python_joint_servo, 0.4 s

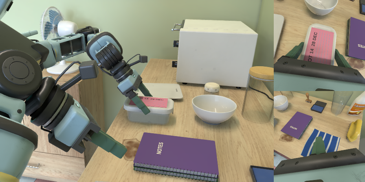R joints 102 36 -46 134 -123 100 41, 490 -114 171, 67 30 -67, 54 -83 16, 0. L joints 132 78 -99 140 -124 73 69, 476 319 61, 64 2 -77, 3 -100 0, 97. Torso joints 356. Camera 596 -479 440, -18 91 -38, 98 20 1
right.servo_j([1.780, 0.633, -0.803, 2.341, -2.147, 1.748, 0.711])
right.gripper.move(0.000)
left.servo_j([2.312, 1.360, -1.735, 2.439, -2.156, 1.272, 1.210])
left.gripper.move(0.097)
torso.move(0.356)

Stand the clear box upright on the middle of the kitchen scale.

right.servo_j([1.783, 0.634, -0.806, 2.341, -2.145, 1.747, 0.713])
left.servo_j([2.423, 1.382, -1.738, 2.420, -2.045, 1.300, 1.145])
left.gripper.move(0.095)
